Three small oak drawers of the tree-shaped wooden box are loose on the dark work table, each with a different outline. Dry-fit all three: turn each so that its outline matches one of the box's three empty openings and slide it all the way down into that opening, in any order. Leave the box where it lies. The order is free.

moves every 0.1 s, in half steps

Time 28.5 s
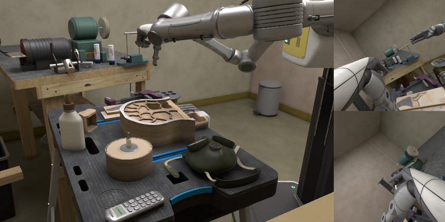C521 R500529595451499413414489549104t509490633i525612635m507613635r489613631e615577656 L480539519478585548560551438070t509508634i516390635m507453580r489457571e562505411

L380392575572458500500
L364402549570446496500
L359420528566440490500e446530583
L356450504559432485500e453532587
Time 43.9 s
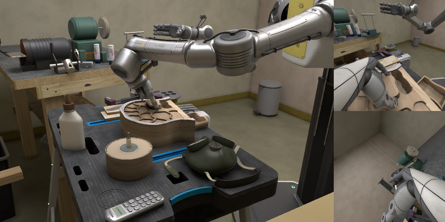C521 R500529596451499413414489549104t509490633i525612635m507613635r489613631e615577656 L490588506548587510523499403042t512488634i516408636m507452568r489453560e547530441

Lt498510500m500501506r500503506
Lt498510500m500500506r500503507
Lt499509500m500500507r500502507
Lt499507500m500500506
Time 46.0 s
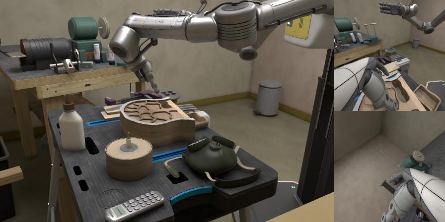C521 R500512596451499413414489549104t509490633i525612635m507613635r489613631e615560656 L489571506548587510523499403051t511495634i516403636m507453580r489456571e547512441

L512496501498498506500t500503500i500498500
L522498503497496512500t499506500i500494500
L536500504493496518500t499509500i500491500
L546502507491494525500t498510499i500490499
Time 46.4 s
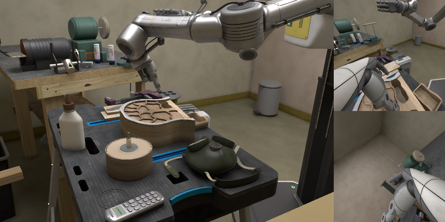C521 R500512596451499413414489549104t509490633i525612635m507613635r489613631e615560656 L493571506540591508525498403061t510501634i516396636m507453580r489456571e550512433

L557504509490492531500t499509499i500492499
L563504511488492533500
L565504512488492535500
L565508514488492535500
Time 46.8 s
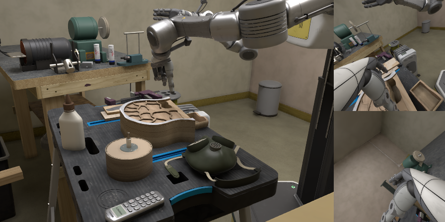C521 R500512596451499413414489549104t509490633i525612635m507613635r489613631e615560656 L504573508518598501531495405073t509510633i516388634m507453580r489456571e559509419

R502498498 L565508514488492535500
L565510514488492535500
L563512515488492535500
L561516513488492535500
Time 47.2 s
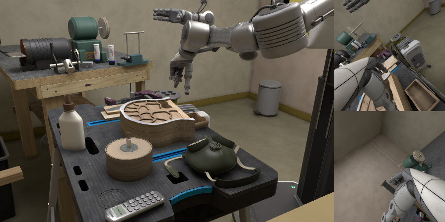C521 R500512595451499413414489549104t509490633i525612635m507613635r489613631e615560656 L516575511493599492538495408074t509510633i516388634m507453580r489456571e566515412

L559518511488492535500
L559520511486492535500
L559524511486492537500
L557528511486492537500
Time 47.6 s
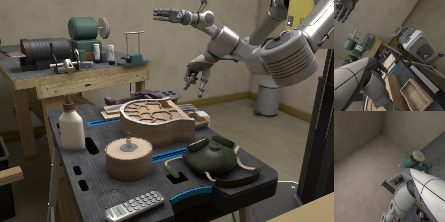C521 R500512595451499413414489549104t509490633i525612635m507613635r489613631e615560656 L526578513472595484544497410074t509510633i516388634m507453580r489456571e573531414

L553532509486490537500
L548538507486490535500e536580538
L542546506484490535500e538574538
L532550504484492535500e540568536
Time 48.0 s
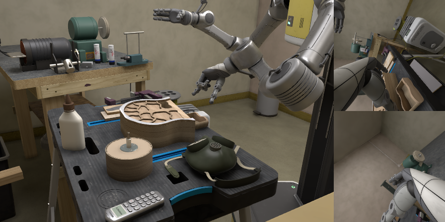C521 R500512595451499413414489549104t509490633i525612635m507613635r489613631e615560656 L537586515448581471551502414074t509510633i516388634m507453580r489456571e582548421

L522550501486492533500e540556530
L512546497490494529500e531542522
L504538496491496521500e521526515
L500528494495498512500e510514507
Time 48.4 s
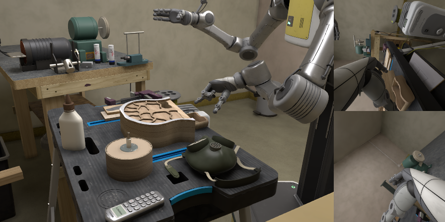C521 R500512596451499413414489549104t509490633i525612635m507613635r489613631e615560656 L539596515435566462554505416074t509510633i516388634m507453580r489456571e589558426

L498512496
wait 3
L502500500
hold
hold
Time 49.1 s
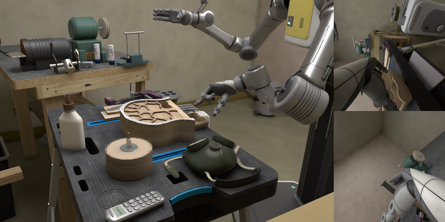C521 R500512596451499413414489549104t509490633i525612635m507613635r489613631e615560656 L539597514434564462554506416074t509510633i516388634m507453580r489456571e589558426

hold
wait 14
L498508496
L494520492
L489534491500498500500
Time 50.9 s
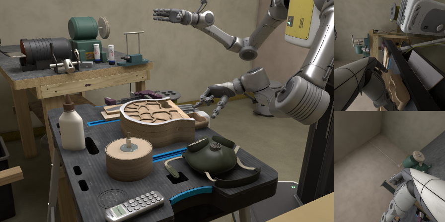C521 R500512596451499413414489549104t509490633i525612635m507613635r489613631e615560656 L538600514434564461554506416074t509510633i516388634m507453580r489456571e590558426

L487540491t500497501i500502501
L490534493
L494524492
L498512494
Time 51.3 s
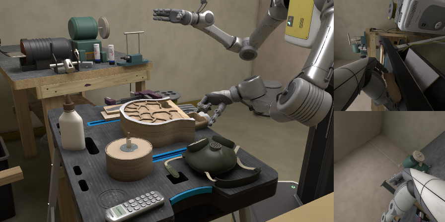C521 R500512596451499413414489549104t509490633i525612635m507613635r489613631e615560656 L536607512434564461555506417069t509507634i516391635m507453580r489456571e591559426

Le494494500
hold
Li500499500
Lt501497500i500503500
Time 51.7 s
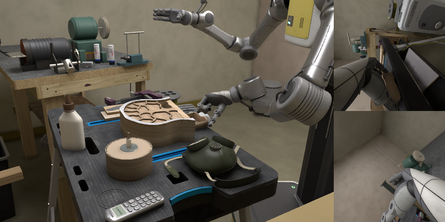C521 R500512596451499413414489549104t509490633i525612635m507613635r489613631e615560656 L536607512434564461555506417069t509507634i516391635m507453580r489456571e591559426

L502498500t501493500i500507500
Lt502491500i500509500
Lt502490500i500509500
Lt500499501i500502501
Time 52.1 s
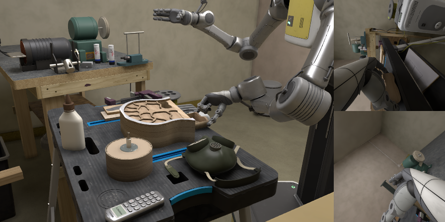C521 R500512595451499413414489549104t509490633i525612635m507613635r489613631e615560656 L536607512434564461555506417058t510500634i516398635m507453580r489456571e591559426

Lt499493501i500508501m500500497r500500498
Lt500487502i501515502r500500497
Lt500485501m500500496r500500497
Lt500484501i501515501m500500497r500500497
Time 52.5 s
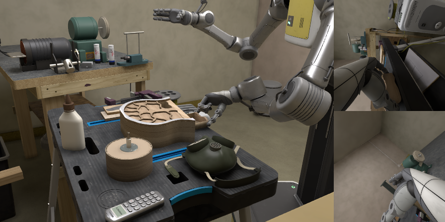C521 R500512595451499413414489549104t509490633i525612635m507613635r489613631e615560656 L536607512434564461555506417058t510500635i517400636m507453577r489456568e591559426

Lt500485501m500500497r500500497
Lt500485501m500500497r500500497
Lt500485501m500500497r500499497
Lt500485501i500515501m500500497r500499497
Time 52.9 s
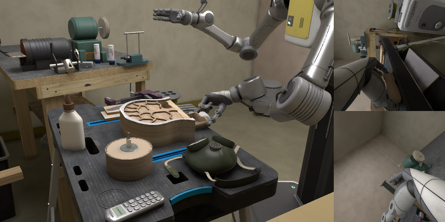C521 R500512595451499413414489549104t509490633i525612635m507613635r489613631e615560656 L536607512434564461555506417058t510500635i517400636m507453573r489456564e591559426

Lt500485501m500500497r500499497
L500500498t500485501m500500497r500499497
Lt500485501m500500497
Lt500485501m500499498r500499499
Lt500485501m500499498r500499499
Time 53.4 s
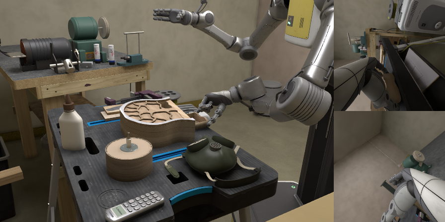C521 R500512595451499413414489549104t509490633i525612635m507613635r489613631e615560656 L535607512434564461555506417058t510500635i516400636m507452568r489454560e591559426

Lt500485501
Lt500485501
L502492498t500485501
L502476498t500485501
L500452498502500494500t500485501
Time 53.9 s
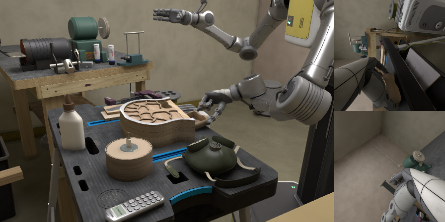C521 R500512595451499413414489549104t509490633i525612635m507613635r489613631e615560656 L535604512434565461555506417058t510500635i517400636m507451567r489454560e591558425

L498430498505500484500t499485501e471470488
L496418498509500473500t499485501e459458482
L494414498510500467500t499485501e453450483
L492418496512498463500t499485501e451442483
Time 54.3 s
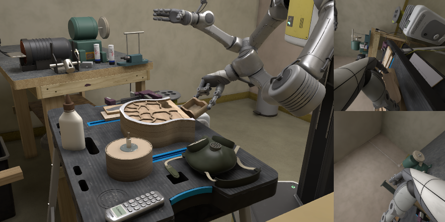C521 R500512595451499413414489549104t509490633i525612635m507613635r489613631e615560656 L535588512449579466555500417058t510500635i517399636m507451567r489454560e583550422

L488424497512498463500t499485501
L478432495512500463500t499485501
L466442492512500463500t499485501
L454452493512500463500t499485501
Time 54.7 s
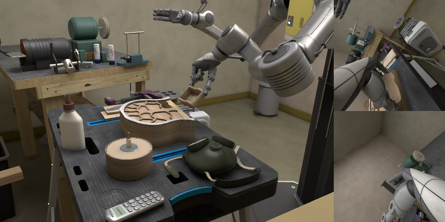C521 R500512595451499413414489549104t509490633i525612635m507613635r489613631e615560656 L530576511472592473554492416058t510500635i517399636m507451567r489454560e574536418

L446460493512500463500t499485501
L438470495512498461500t499485501
L436478497514498461500t499485501
L434482502514498463500t499485501
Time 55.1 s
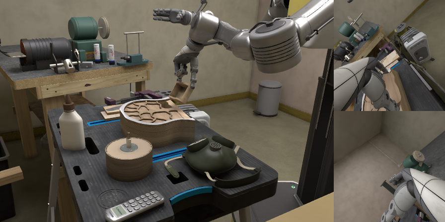C521 R500512595451499413414489549104t509490633i525612635m507613635r489613631e615560656 L517571511499598481552485416058t510500635i517399636m507451567r489454560e565522417

L436484505514500463500t499485501
L438486509514500463500t499485501
L443488511512498463500t499485501
L451492513512498463500t499485501
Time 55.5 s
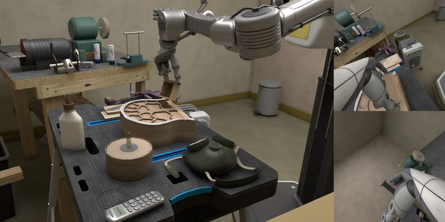C521 R500512595451499413414489549104t509490633i525612635m507613635r489613631e615560656 L505568513526596490547479414058t510500635i517399636m507451567r489454560e557515424

L459494514512500465500t499485501
L466496510512500465500t499485501
L472496506512500463500t499485501
L478502499512500463500t499485501
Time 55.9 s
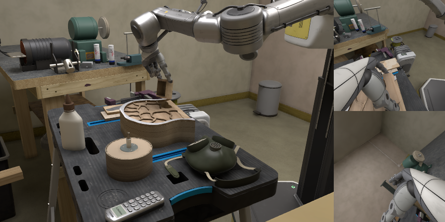C521 R500512596451499413414489549104t509490633i525612635m507613635r489613631e615560656 L498567516551586499540475412058t510500635i517399636m507451567r489454560e550514436

L482510495512498465500t499485501
L488516493512498467500t499485501
L490514495510500469500t499485501
L492510496507500476500t499485501
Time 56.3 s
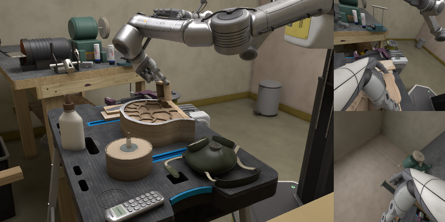C521 R500512595451499413414489549104t509490633i525612635m507613635r489613631e615560656 L496570515570571506535473410058t510500635i516399636m507451567r489454560e546516448

L496504496505500484500t499485501
L500502496504500492500t499485501
Lt499485501
L504498498t499485501
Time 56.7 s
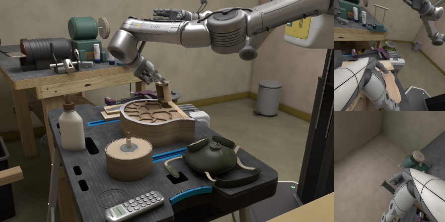C521 R500512596451499413414489549104t509490633i525612635m507613635r489613631e615560656 L495570515574567508533473409058t510500635i516400636m507451567r489454560e544517454

Lt499485501
Lt499485501
L502498498500500498500t499485501
Lt499485501
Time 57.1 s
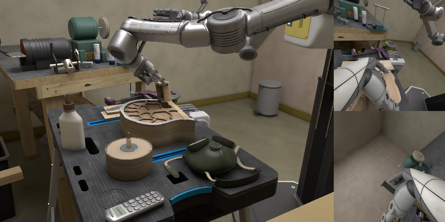C521 R500512596451499413414489549104t509490633i525612635m507613635r489613631e615560656 L495570515574566507533473410058t510500635i516399636m507451567r489454560e544517454

L504502498t499485501
L504506498502498500500t499485501
L504508498t499485501
L502506498t499485501
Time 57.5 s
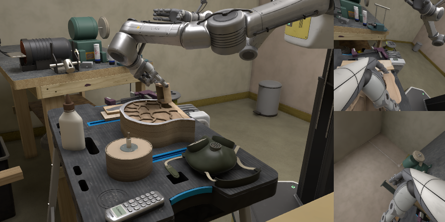C521 R500512596451499413414489549104t509490633i525612635m507613635r489613631e615560656 L495572515575566509534474410058t510500635i516400636m507451567r489454560e544517455

L500504498t499485501
L498502498t499485501
L498502498t499485501
L500504498502500502500t499485501
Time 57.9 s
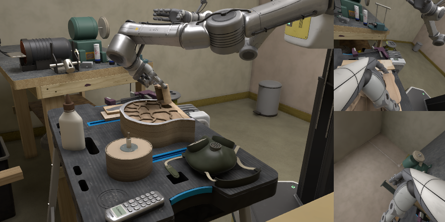C521 R500512596451499413414489549104t509490633i525612635m507613635r489613631e615560656 L494573515575566509533474410058t510500635i516400636m507451567r489454560e544517457

L504504496504500506500t499485501
L510506493506500508500t499485501
L512508491509500510500t499484501
L512506491511500511500t499485501
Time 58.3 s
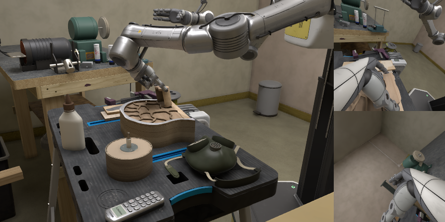C521 R500512596451499413414489549104t509490633i525612635m507613635r489613631e615560656 L495575514571570512535480408058t510500635i516400636m507451567r489454560e546520453

L511506489513500513500t499484501
L514506491513500513500t499485501e514512467
L516508491513500511500t499484501
L516508491511500511500t499484501
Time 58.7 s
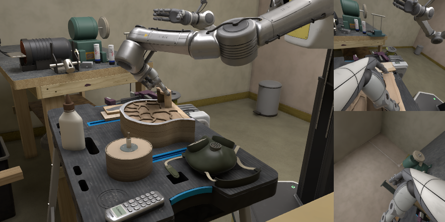C521 R500512596451499413414489549104t509490633i525612635m507613635r489613631e615560656 L497577513564574518536491407058t510500635i516400636m507451567r489454560e549523444

L512506493t499485501
L506500496502498502500t499485501
Lt499485501
Lt499484501
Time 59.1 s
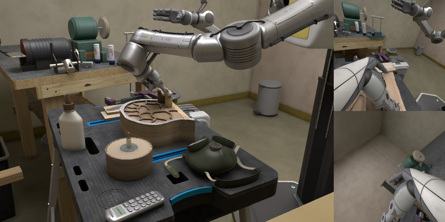C521 R500512595451499413414489549104t509490633i525612635m507613635r489613631e615560656 L498578512563575520537494407058t510500635i516400636m507451567r489454560e552525441

Lt499484501
Lt499485501
L504496498t499485501
Lt498485501
Lt498484501
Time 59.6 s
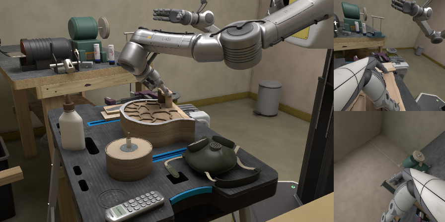C521 R500512595451499413414489549104t509490633i525612635m507613635r489613631e615560656 L498578512563575520537494407058t510500635i516400636m507451567r489454560e552525441

Lt498485501
Lt498485501i501515501
Lt498485501
L504500500t498484501
L504506500500500502500t498484501
L504514500t498485501
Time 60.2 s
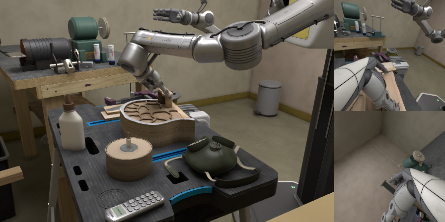C521 R500512595451499413414489549104t509490633i525612635m507613635r489613631e615560656 L498579512562576520537494407058t510500635i517400636m507451567r489454560e552525441

L504522500t498485501
L502528500t498484501
L502530498t498484501
L504524498500500502500t498484501
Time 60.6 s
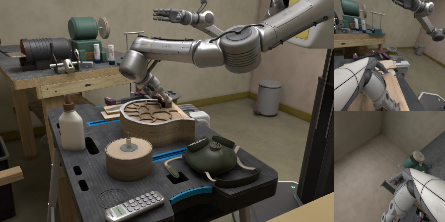C521 R500512596451499413414489549104t509490633i525612635m507613635r489613631e615560656 L498585512562576520537494407058t510500635i517400636m507451567r489454560e552528443

L504516498t499485501
L504508498t499492501i500507501
Lt500499500i500500501
Lt500501500i500499500
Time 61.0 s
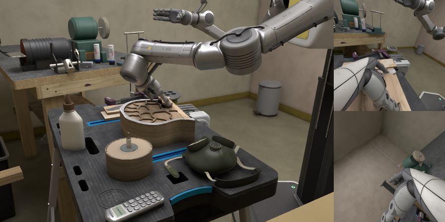C521 R500512595451499413414489549104t509490633i525612635m507613635r489613631e615560656 L499587512562576520537494407060t510501635i517398637m507451567r489454560e553529444

hold
Lt500501500i500500499
Lt500501500i500499500
Lt500503500i500497500
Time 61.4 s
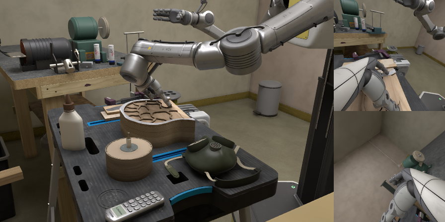C521 R500512596451499413414489549104t509490633i525612635m507613635r489613631e615560656 L498587512562576520537494407063t510503634i517397636m507451567r489454560e553529444

L502498500i500496500m500501502r500501502
Li500496500m500501506r500501505
Lt500501500m500502508r500503507
L502498498t500501500i499499500m500501508r500502507
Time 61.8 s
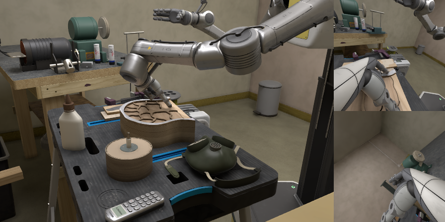C521 R500512596451499413414489549104t509490633i525612635m507613635r489613631e615560656 L498587512562576520537494407067t509506634i517393636m507453574r489456566e552529444

Lt500501500i499499500m500500506r500501506
Lm500499504
Li500499500r500500502
Lt500501500r500500501
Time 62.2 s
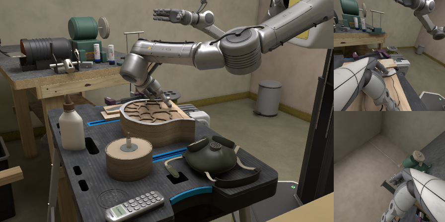C521 R500512595451499413414489549104t509490633i525612635m507613635r489613631e615560656 L498587512562576520537494407068t509507634i516392636m507453579r489457571e552529444

L502492498t499504499i500495499m500500501
L502480498
L504460498
L508442498
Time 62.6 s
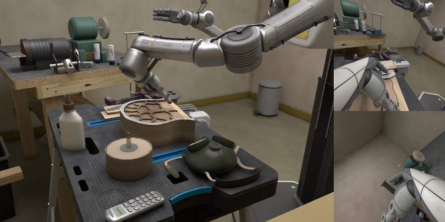C521 R500512596451499413414489549104t509490633i525612635m507613635r489613631e615560656 L498582512561576520537494407073t509510633i516389635m507453580r489457571e552527442

L518428495
L530418490e505468454
L543418488e513466443
L557424483
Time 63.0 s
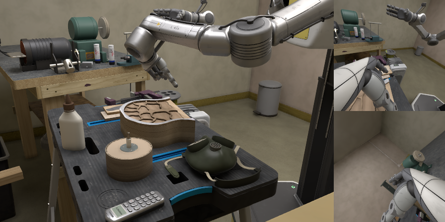C521 R500512595451499413414489549104t509490633i525612635m507613635r489613631e615560656 L505565510561577519537494407073t509511633i516389635m507453580r489457571e555521431

L563438483
L561450483
L547462487
L534474490
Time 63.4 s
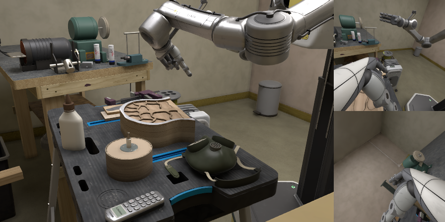C521 R500512595451499413414489549104t509490633i525612635m507613635r489613631e615560656 L516556507561577519537494407073t509511633i516389635m507453580r489457571e561517419

L520486495
hold
hold
hold
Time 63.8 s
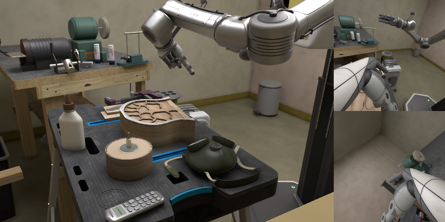C521 R500512595451499413414489549104t509490633i525612635m507613635r489613631e615560656 L518555507562576520537494407073t509511633i516389635m507453580r489457571e562517418

hold
L502498498
hold
hold
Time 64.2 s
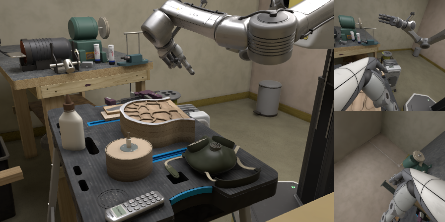C521 R500512595451499413414489549104t509490633i525612635m507613635r489613631e615560656 L518555507562576520537494407073t509511633i516389635m507453580r489457571e562517418

hold
hold
hold
hold
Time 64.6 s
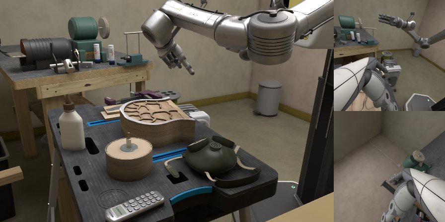C521 R500512595451499413414489549104t509490633i525612635m507613635r489613631e615560656 L518555507562576520537494407073t509511633i516389635m507453580r489457571e562517418

done
